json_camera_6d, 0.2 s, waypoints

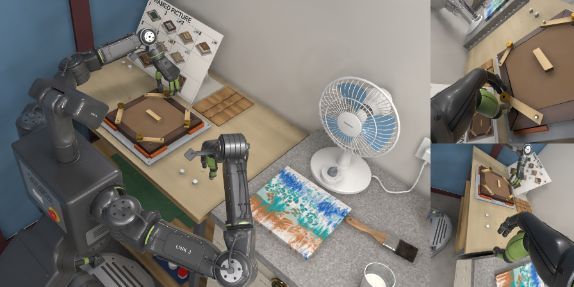R -17 77 1342, -8 71 70, -27 -69 67, 31, tips 15 24 124, 23 70 125, 6 70 125, -10 41 66, -21 39 59. L -191 -203 1794, -8 71 70, -83 -44 35, 26, tips 16 -26 124, 24 -67 125, 6 -67 125, -10 -41 59, -22 -40 54. Base. Camera 1191, 8 -71 -70
{"right": {"position": [-0.017, 0.077, 1.342], "rotation": [-0.959, 0.138, -0.247, -0.273, -0.689, 0.672], "gripper": 0.031, "thumb": [0.015, 0.024, 0.124], "index": [0.023, 0.070, 0.125], "middle": [0.006, 0.070, 0.125], "ring": [-0.010, 0.041, 0.066], "little": [-0.021, 0.039, 0.059]}, "left": {"position": [-0.191, -0.203, 1.794], "rotation": [-0.559, 0.547, -0.623, -0.825, -0.444, 0.350], "gripper": 0.026, "thumb": [0.016, -0.026, 0.124], "index": [0.024, -0.067, 0.125], "middle": [0.006, -0.067, 0.125], "ring": [-0.010, -0.041, 0.059], "little": [-0.022, -0.040, 0.054]}, "base": [0.000, 0.000, 0.000]}

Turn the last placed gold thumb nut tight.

{"right": {"position": [-0.016, 0.077, 1.342], "rotation": [-0.960, 0.133, -0.245, -0.267, -0.690, 0.672], "gripper": 0.031, "thumb": [0.014, 0.024, 0.124], "index": [0.024, 0.070, 0.125], "middle": [0.006, 0.070, 0.126], "ring": [-0.010, 0.040, 0.065], "little": [-0.022, 0.039, 0.058]}, "left": {"position": [-0.191, -0.203, 1.795], "rotation": [-0.412, 0.609, -0.678, -0.907, -0.347, 0.239], "gripper": 0.027, "thumb": [0.016, -0.026, 0.124], "index": [0.024, -0.067, 0.125], "middle": [0.006, -0.067, 0.125], "ring": [-0.010, -0.039, 0.062], "little": [-0.021, -0.039, 0.058]}, "base": [0.000, 0.000, 0.000]}
